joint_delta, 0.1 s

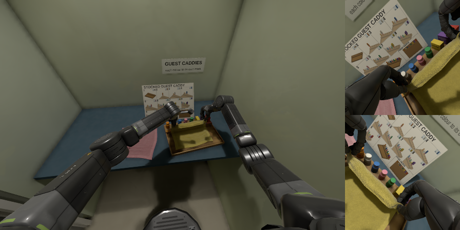R joints 47 22 -17 60 38 -71 -18, 624 -294 118, -8 -1 -100, 94 34 -8, 1, tips 15 39 123, 23 57 125, 7 54 126, -11 43 56, -22 42 51. L joints 64 -4 -71 53 32 -69 55, 591 -73 117, -9 -1 -100, -100 5 8, 0, tips 16 -47 124, 25 -61 127, 6 -63 125, -10 -43 56, -22 -42 51. Torso joints 391. Base. Head -6 43. Camera 77 -11 688, 73 -8 -68, -10 -99 0

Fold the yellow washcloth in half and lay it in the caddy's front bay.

R504500496490500486501499t502517493i498490496m498488494r500500500l500500500 L501498496494521493500500t502478490i497515495m500510495r500500500l501501500 B500500500
